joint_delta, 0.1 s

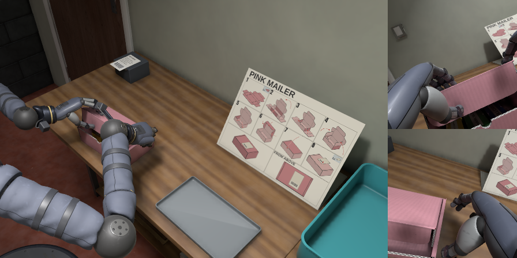R joints 48 54 -59 119 40 -62 76, 533 -155 886, 7 38 -92, 99 -10 3, 82, tips 6 -1 124, 24 96 125, 6 96 125, -10 40 66, -21 39 59. L joints 47 34 -84 128 -25 -78 98, 490 12 910, 59 -33 -74, -79 -5 -61, 38, tips 15 -19 124, 21 -72 126, 4 -73 125, -12 -74 122, -27 -75 109. Torso joints 656. Base. Camera 41 -922 1750, 52 53 -67, 71 -70 0

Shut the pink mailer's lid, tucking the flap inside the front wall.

R541524497459628549355502t509498501i500499500m500500500r500500500l500500499 L464501458470359515544485t498497500i500501500m500502500r500501500l500500500 T499 B500500500
